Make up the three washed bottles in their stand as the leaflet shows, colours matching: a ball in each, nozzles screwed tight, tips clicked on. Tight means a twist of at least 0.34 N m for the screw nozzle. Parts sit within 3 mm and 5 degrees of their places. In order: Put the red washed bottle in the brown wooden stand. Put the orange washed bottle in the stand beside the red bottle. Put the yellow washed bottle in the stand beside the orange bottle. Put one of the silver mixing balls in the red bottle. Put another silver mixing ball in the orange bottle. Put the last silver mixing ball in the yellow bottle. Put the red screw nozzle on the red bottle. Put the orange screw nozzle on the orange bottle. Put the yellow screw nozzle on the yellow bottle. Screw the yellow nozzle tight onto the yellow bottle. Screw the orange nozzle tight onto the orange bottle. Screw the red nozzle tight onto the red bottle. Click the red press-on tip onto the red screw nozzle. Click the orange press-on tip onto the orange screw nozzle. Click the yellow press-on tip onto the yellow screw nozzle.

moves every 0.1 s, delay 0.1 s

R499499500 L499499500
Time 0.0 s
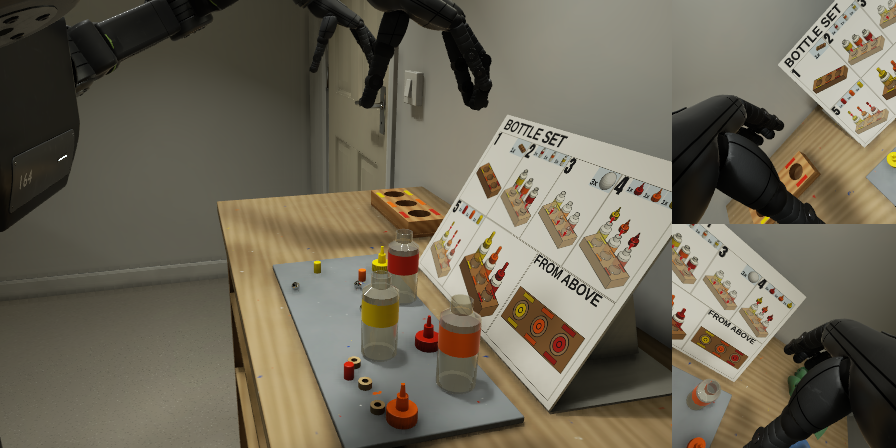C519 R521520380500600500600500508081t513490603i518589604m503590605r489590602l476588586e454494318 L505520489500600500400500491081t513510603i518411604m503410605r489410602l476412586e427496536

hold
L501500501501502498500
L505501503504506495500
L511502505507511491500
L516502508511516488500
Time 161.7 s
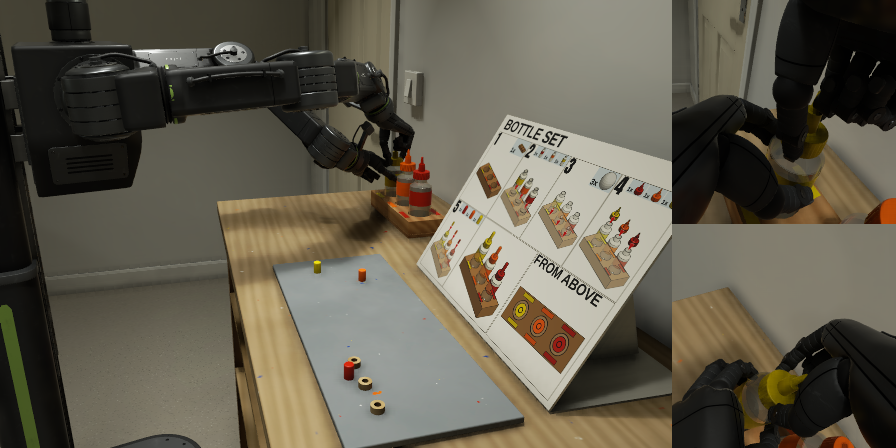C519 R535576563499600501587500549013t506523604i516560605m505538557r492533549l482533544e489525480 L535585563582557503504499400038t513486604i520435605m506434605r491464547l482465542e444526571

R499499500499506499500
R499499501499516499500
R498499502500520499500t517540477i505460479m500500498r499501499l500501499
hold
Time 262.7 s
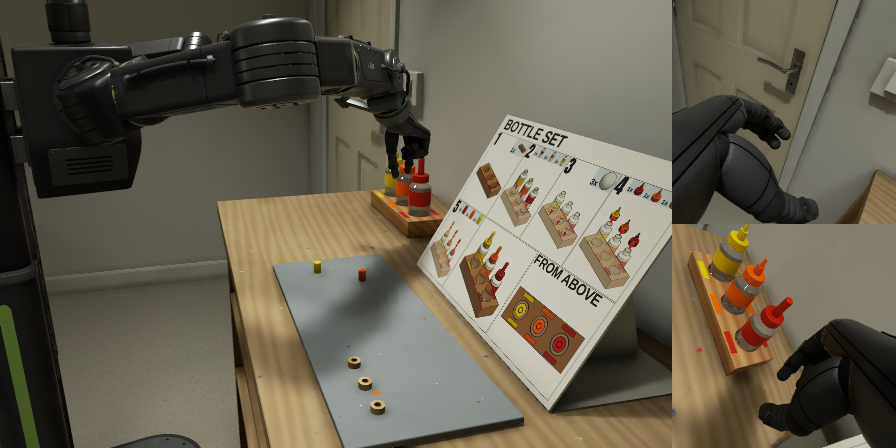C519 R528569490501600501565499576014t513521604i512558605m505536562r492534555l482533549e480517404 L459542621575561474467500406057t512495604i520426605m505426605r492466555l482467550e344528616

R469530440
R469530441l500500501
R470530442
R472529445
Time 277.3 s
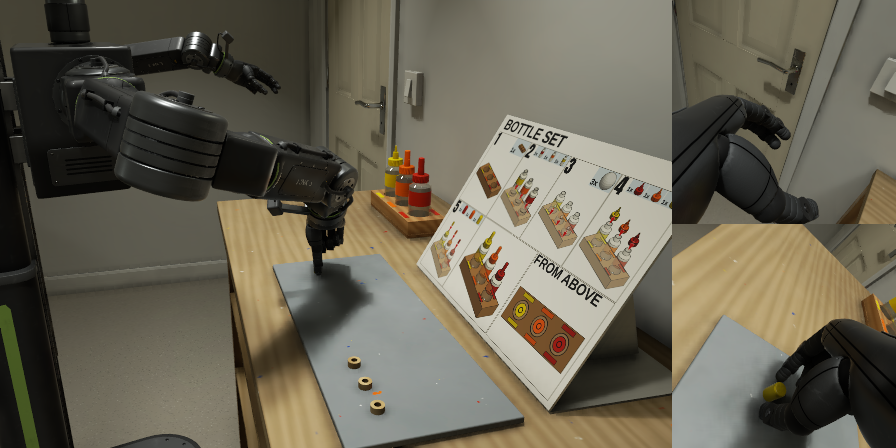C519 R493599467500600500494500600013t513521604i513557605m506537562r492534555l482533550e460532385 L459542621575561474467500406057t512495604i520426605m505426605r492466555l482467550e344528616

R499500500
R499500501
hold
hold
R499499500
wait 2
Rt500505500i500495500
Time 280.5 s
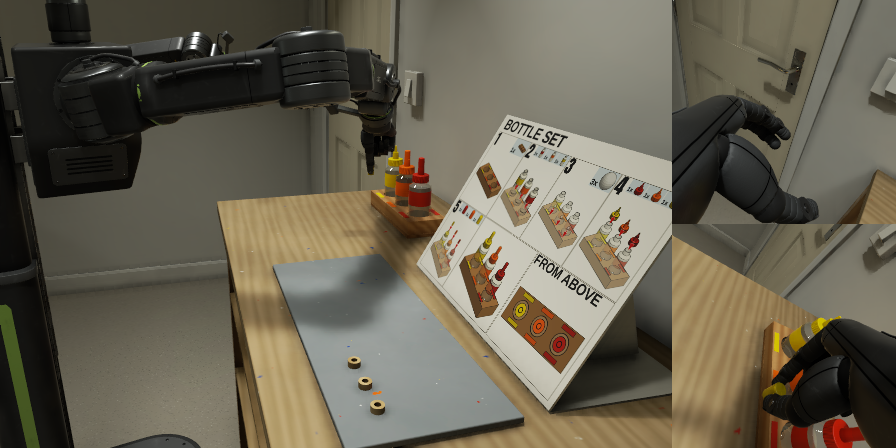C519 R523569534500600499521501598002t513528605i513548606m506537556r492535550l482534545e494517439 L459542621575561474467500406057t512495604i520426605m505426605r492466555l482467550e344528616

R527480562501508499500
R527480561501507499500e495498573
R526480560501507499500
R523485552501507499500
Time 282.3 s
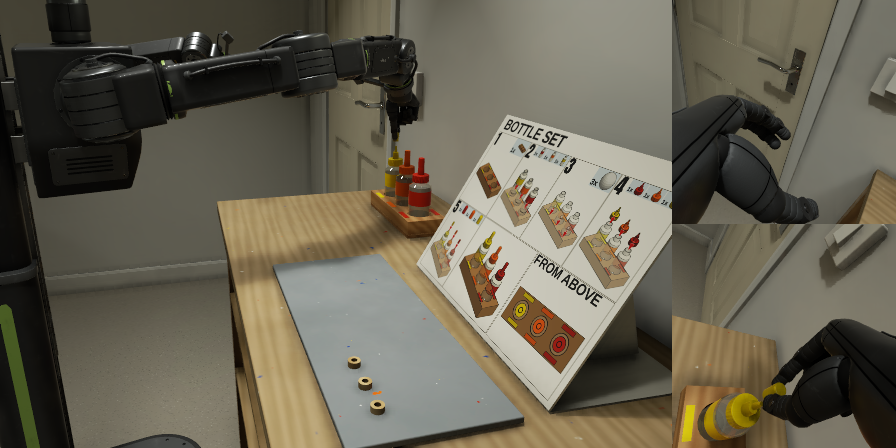C519 R536561564500600500533500595002t513528605i513548606m506537556r492535550l482534545e488519479 L459542621575561474467500406057t512495604i520426605m505426605r492466555l482467550e344528616

hold
hold
hold
R499500496502500500500t502507498
R499502495503500500500
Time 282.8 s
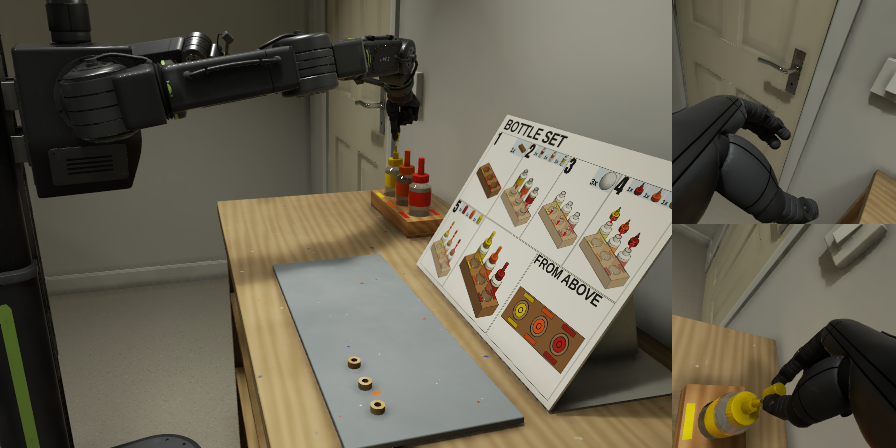C519 R536561564500600500533500595002t513528605i513548606m506537556r492535550l482534545e489519478 L459542621575561474467500406057t512495604i520426605m505426605r492466555l482467550e344528616

R499503494503500500500
R499504496
R498504498
R499505498
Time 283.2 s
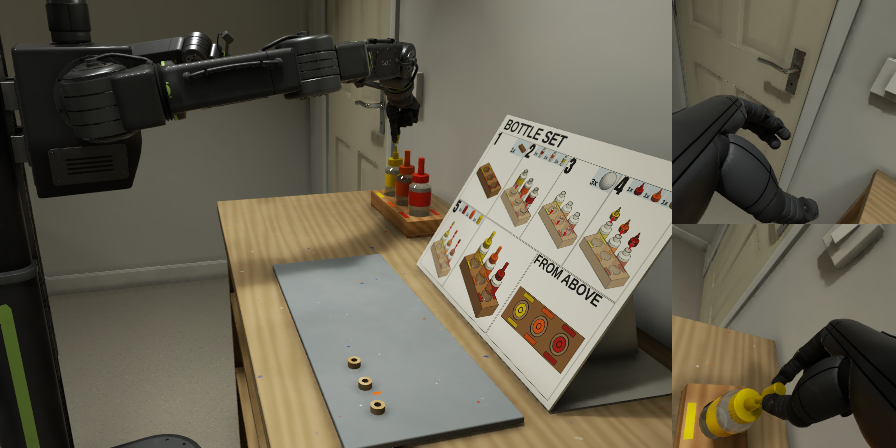C519 R535563563500600503533498595002t514528605i513548606m506537556r492535550l482534545e490519476 L459542621575561474467500406057t512495604i520426605m505426605r492466555l482467550e344528616

R499508498
R499511498
R499510498
hold
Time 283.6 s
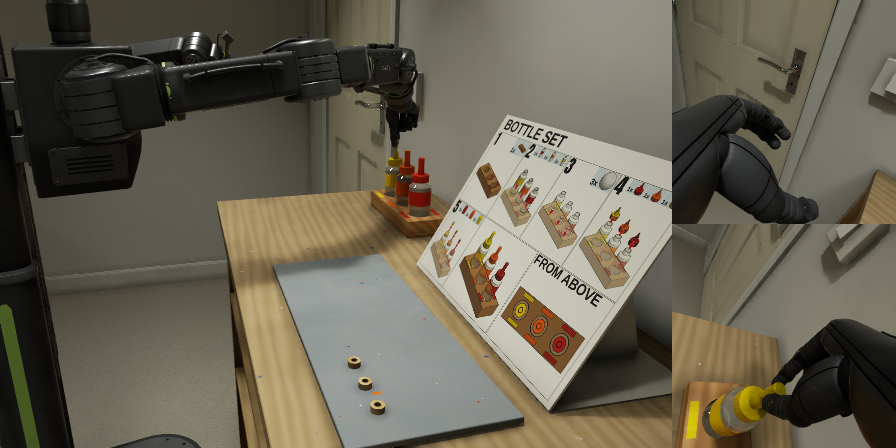C519 R535566563500600503533497595002t514528605i513548606m506537556r492535550l482534545e490521475 L459542621575561474467500406057t512495604i520426605m505426605r492466555l482467550e344528616

hold
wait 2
R499500498t501509498i501491497
R499501498t502514495i503485494
R499502499t502519493i503481492m500500498r500500498l500501499
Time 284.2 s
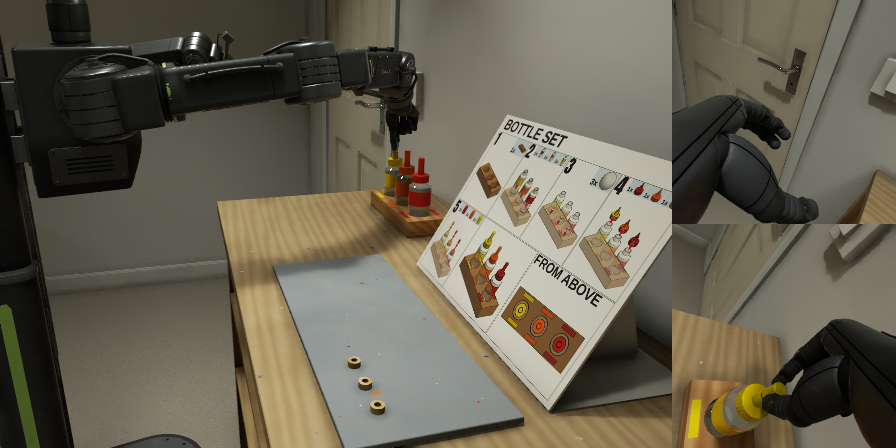C519 R535567563500600503533498595001t514529605i513548606m506537556r492535550l482534545e490521475 L459542621575561474467500406057t512495604i520426605m505426605r492466555l482467550e344528616

R499503499i503481492
Ri501481491r500501498l500501498
R499502498t505518493m500501498
R500502498i503482492
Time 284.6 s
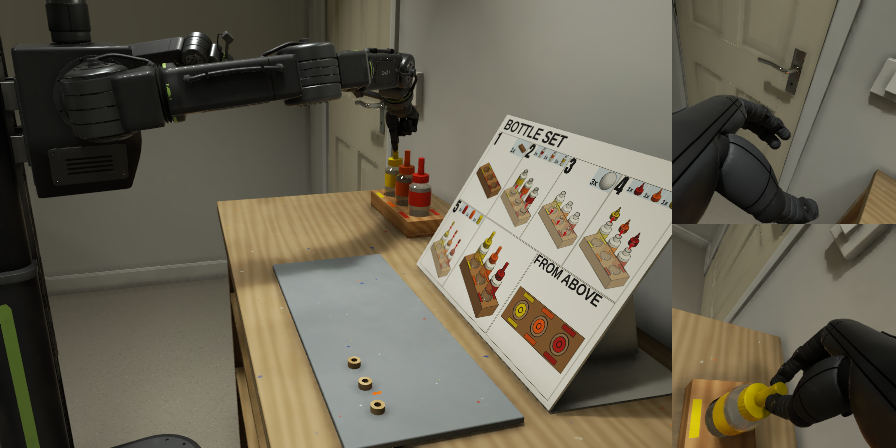C519 R535568563500600503533497595000t511529604i513547606m506537554r492536548l482535544e490522475 L459542621575561474467500406057t512495604i520426605m505426605r492466555l482467550e344528616

R500501498
R500499498
R499497499
R499496499
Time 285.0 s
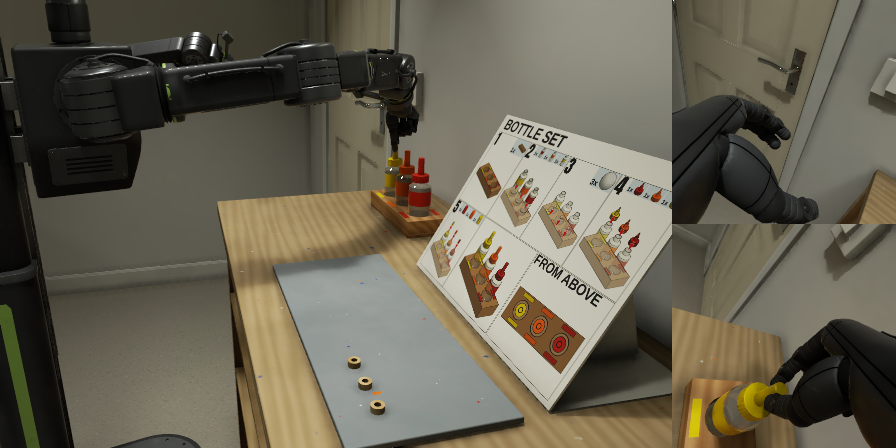C519 R536568563500600503533497595001t512529604i515547606m506538553r492536548l482535543e490522475 L459542621575561474467500406057t512495604i520426605m505426605r492466555l482467550e344528616

R499495499
hold
hold
hold
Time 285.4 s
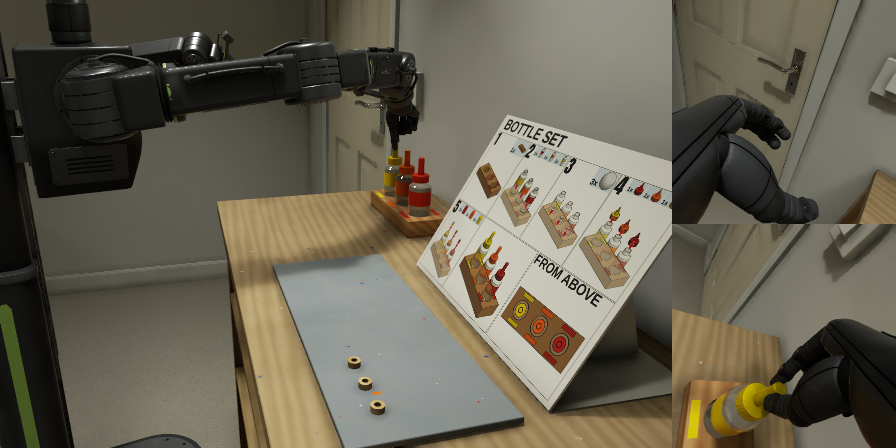C519 R536567563500600503533498595001t513529604i515547606m506538553r492536548l482535543e490521476 L459542621575561474467500406057t512495604i520426605m505426605r492466555l482467550e344528616

Rt506519493
R499499498
hold
hold
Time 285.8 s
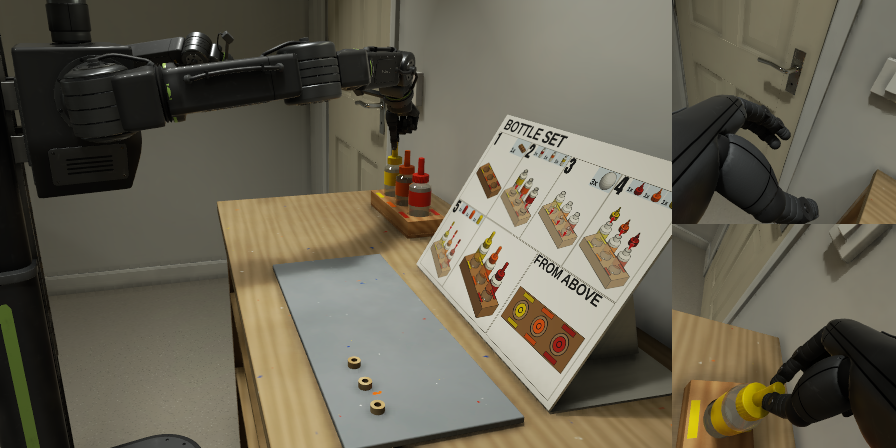C519 R536567563500600503533498595001t516529605i515547606m506538553r492536548l482535543e490521475 L459542621575561474467500406057t512495604i520426605m505426605r492466555l482467550e344528616

hold
Rt501519492
hold
Rt500513495i501487495
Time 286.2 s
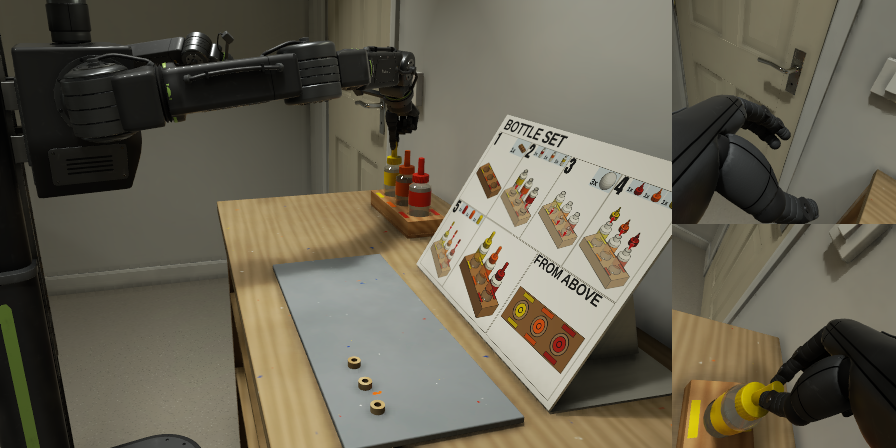C519 R536566563500600503533498595001t517529605i515547606m506538553r492536548l482535543e490521475 L459542621575561474467500406057t512495604i520426605m505426605r492466555l482467550e344528616

R499501498t500504499i500496499
R499502498t500499500i500501500
R499502498500499500500t501499500i501501500
Rt501498500i501501500
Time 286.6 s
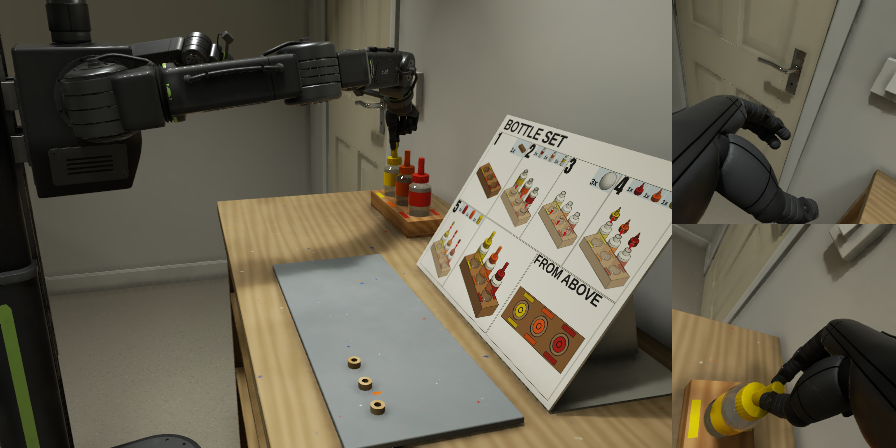C519 R536567563500600502532498595004t516527605i514549606m506538553r492536548l482535543e490522475 L459542621575561474467500406057t512495604i520426605m505426605r492466555l482467550e344528616

Rt500498500i500502500
R499496498t499494500i499507499m500499502r500500501l500500501
R497487497t498490500i499511499m500499505
R494476494t497488500i499514500r500498505l500498504
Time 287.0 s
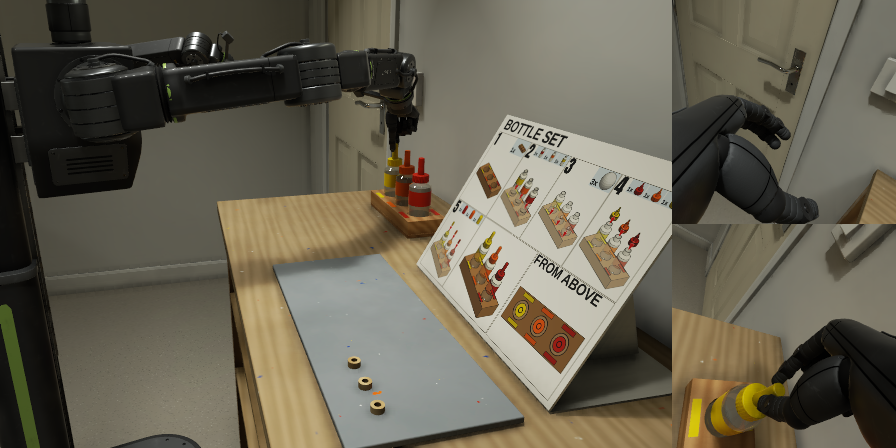C519 R535566563500600502532498595013t516521605i514556605m506537555r492536548l481535544e490521475 L459542621575561474467500406057t512495604i520426605m505426605r492466555l482467550e344528616

R487467486i499510500m500500505r500499503l500499503e502477479
R479461477m500500505l501498503e503469466
R474460471r500500502l501499503 L499499498
R473461470t499500500
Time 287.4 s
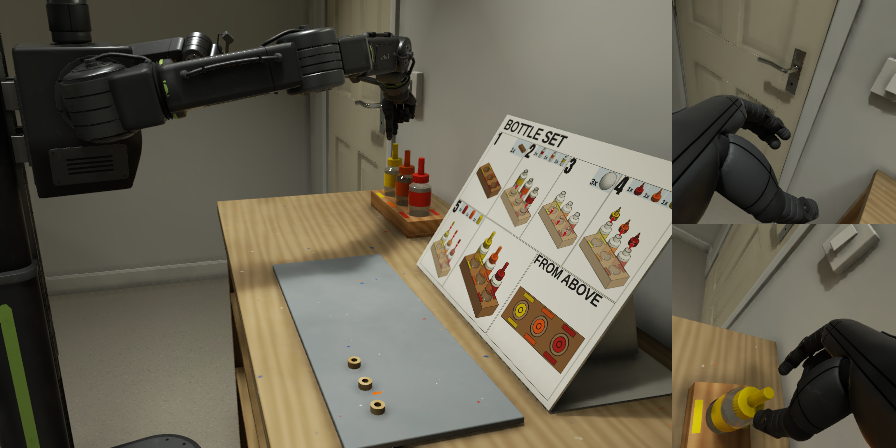C519 R531556558501600503532497595025t514513605i513565605m506537561r492535551l482533547e492512466 L459542621575561474467500406057t512495604i520426605m505426605r492466555l482467550e344529616

R476467475500501501500
R482475481r500500502l500500501
R489485488
Rm500500501
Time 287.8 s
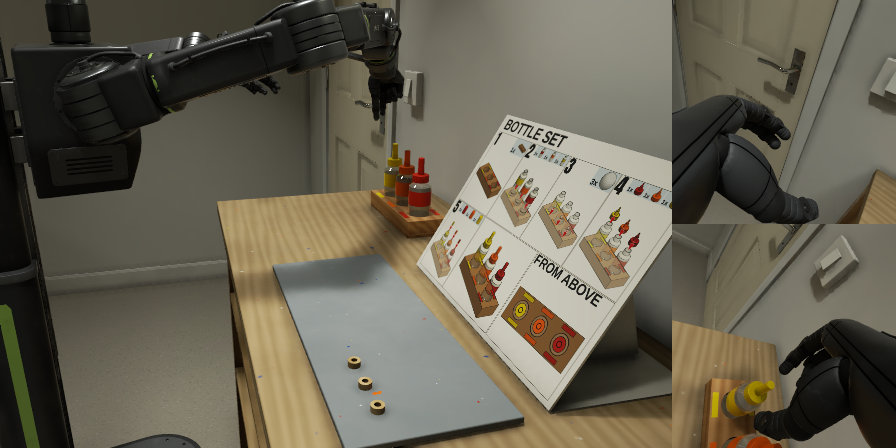C519 R524546551501600503533497594026t513513605i513566605m506537562r492534554l482532549e491506457 L459542621575561474467500406057t512495604i520426605m505426605r492466555l482467550e344529616

Rr500499501
hold
hold
hold
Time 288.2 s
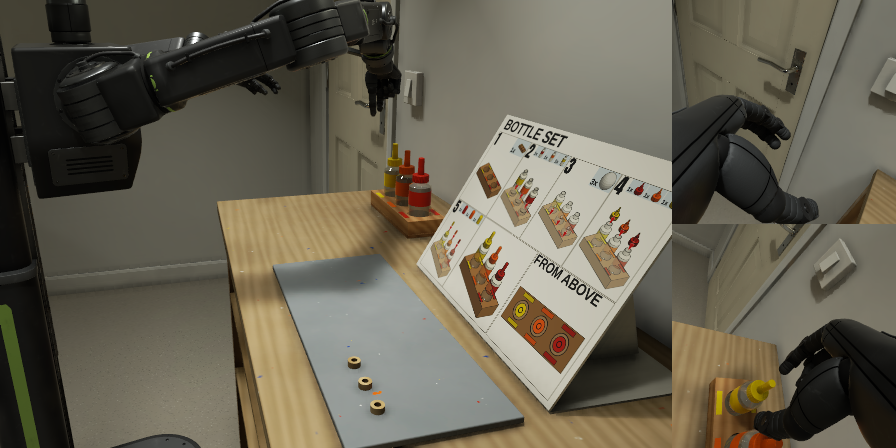C519 R523545550500600503533498594025t513513605i513566605m506537563r492534555l482532550e491506456 L459543621575561474467500406057t512495604i520426605m505426605r492466555l482467550e344529616

hold
hold
hold
hold
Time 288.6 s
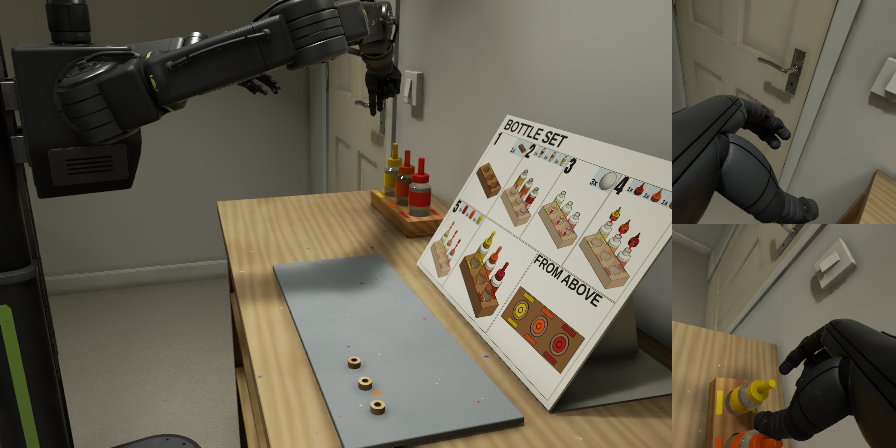C519 R523545550500600503533498594025t513513605i513566605m506537563r492534555l482532550e491506456 L459542621575561474467500406057t512495604i520426605m505426605r492466555l482467550e344529616

hold
hold
hold
hold
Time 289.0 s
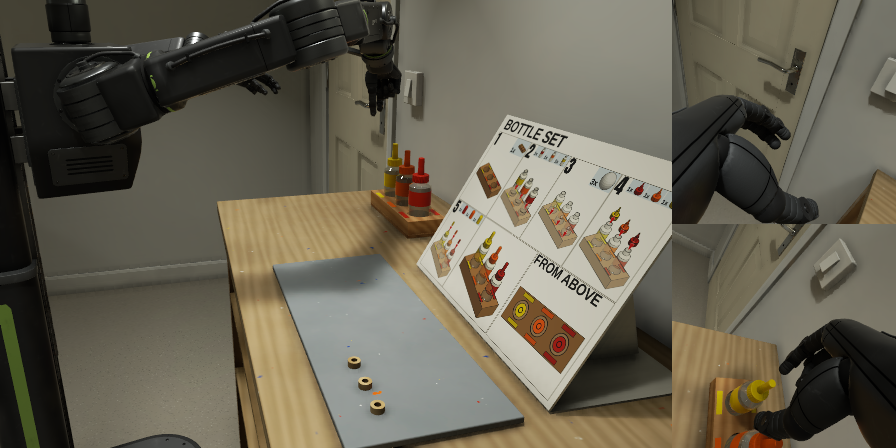C519 R523545550500600503533498594025t513513605i513566605m506537563r492534555l482532550e491506456 L459542621575561474467500406057t512495604i520426605m505426605r492466555l482467550e344529616

done
